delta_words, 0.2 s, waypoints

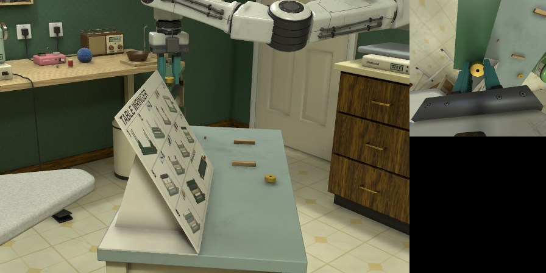R -89 289 1314, 0 100 0, 95 0 32, 27. Base. Camera 517, 1 32 95, 100 -2 0

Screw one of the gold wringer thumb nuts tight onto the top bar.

R left 1 down 1 cw 28 close 27 B500500500
